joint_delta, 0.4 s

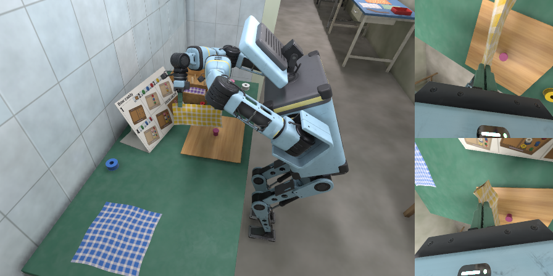R joints 129 9 -87 61 113 -84 44, 594 24 222, -7 38 -92, 14 -91 -39, 2. L joints 145 0 -100 88 118 -104 94, 417 -4 220, -6 37 -93, 15 -91 -38, 2. Torso joints 373. Base. Camera 293 959 912, 12 -72 -68, -98 -20 3

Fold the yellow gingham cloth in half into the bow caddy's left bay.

R500500500501500500501498 L500500500501500500500498 B497434465
